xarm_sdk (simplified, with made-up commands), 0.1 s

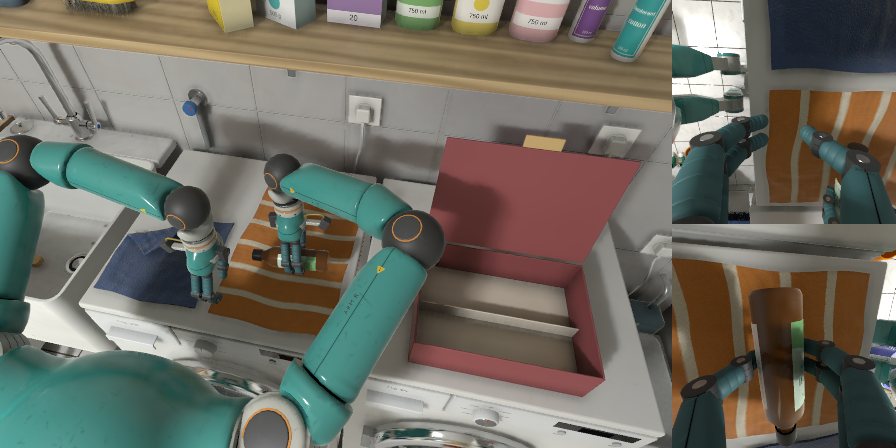R 480 -134 62, -15 -10 -98, -98 -7 16, 38, tips 0 -32 145, 12 24 147, -12 24 147. L 367 6 94, 1 1 -100, 100 -1 1, 34, tips 0 27 145, 12 -25 146, -12 -25 146. Base. Camera -37 -333 835, 63 14 -76, 21 -98 0
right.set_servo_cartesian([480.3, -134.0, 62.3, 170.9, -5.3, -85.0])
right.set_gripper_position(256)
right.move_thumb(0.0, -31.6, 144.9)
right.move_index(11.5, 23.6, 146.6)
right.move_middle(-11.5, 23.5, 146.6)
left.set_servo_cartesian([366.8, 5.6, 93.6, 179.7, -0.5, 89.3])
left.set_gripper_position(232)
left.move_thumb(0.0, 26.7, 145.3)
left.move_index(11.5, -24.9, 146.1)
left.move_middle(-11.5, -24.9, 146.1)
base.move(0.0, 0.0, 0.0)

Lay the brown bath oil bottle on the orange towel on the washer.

right.set_servo_cartesian([485.9, -118.8, 44.2, 171.4, -5.1, -89.5])
right.set_gripper_position(154)
right.move_thumb(0.0, -5.0, 135.9)
right.move_index(11.5, 2.2, 139.0)
right.move_middle(-11.5, 1.7, 138.6)
left.set_servo_cartesian([366.4, 5.6, 93.5, 179.7, -0.4, 89.3])
left.set_gripper_position(236)
left.move_thumb(0.0, 27.1, 144.9)
left.move_index(11.5, -25.3, 146.2)
left.move_middle(-11.5, -25.3, 146.2)
base.move(0.0, -0.2, 0.0)
